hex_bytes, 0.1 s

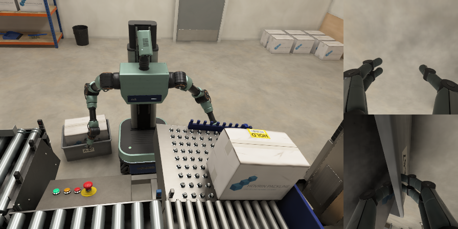R -609 1454 1372, -43 89 17, 27 31 -91, 0, tips 0 -13 145, 12 3 145, -12 1 145. L 443 1510 1480, -5 98 17, -83 6 -55, 79, tips 0 49 145, 12 -47 147, -12 -47 147. Camera 1613, 4 62 79, 100 -7 0

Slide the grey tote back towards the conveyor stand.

7DD83D7F2800800800FFF8008008008008008008008008008008008008008008005EC800800800800800800800800800
